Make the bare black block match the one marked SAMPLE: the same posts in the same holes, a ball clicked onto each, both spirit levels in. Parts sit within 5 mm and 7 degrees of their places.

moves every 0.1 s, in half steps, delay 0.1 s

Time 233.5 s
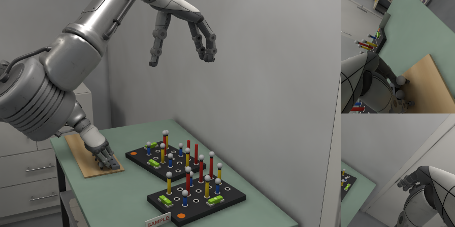C521 R504558484500600500592500539104t509490633i525612635m507613635r489613631e445557414 L438693624531592526437500578016t515472634i517426635m507453580r489457571e337624677

hold
Lt501496500i500502500
Lt501495500i500506500
Lt501495500
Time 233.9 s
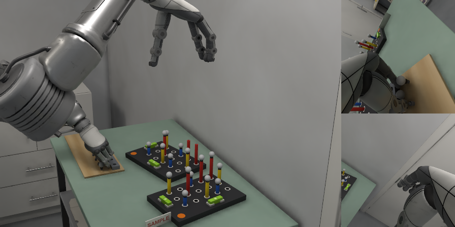C521 R504558484500600500592500539104t509490633i525612635m507613635r489613631e445557414 L438693624531592526437500578014t515470634i517428636m507453580r489457571e337624677

Lt501496500i500506500
Lt500496500i500506500
Lt501496500i501506500
Lt500498500i500502499
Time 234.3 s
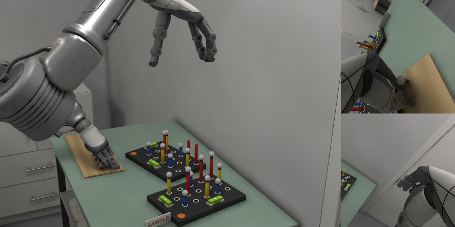C521 R504558484500600500592500539104t509490633i525612635m507613635r489613631e445557414 L438693624531592526437500578005t516465634i517434636m507453580r489457571e337624677

Lt500496499i501506498
Lt501491497i501510497m500500497r500500497
Lt501487496i502513496
L497490501t501487496m500500496r500500497
